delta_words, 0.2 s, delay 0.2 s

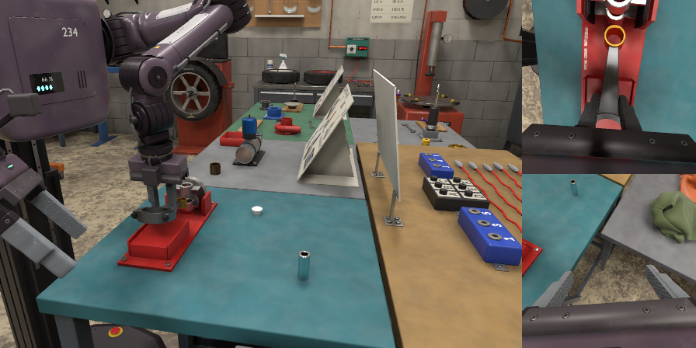R -229 237 383, 61 79 9, 34 -16 -93, 110. L -209 356 726, 1 100 9, 98 0 -18, 28. Base. Camera 438, 0 35 94, 100 -1 0

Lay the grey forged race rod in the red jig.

R right 0 L right 2 up 3 away 11 tipaway 0 close 16
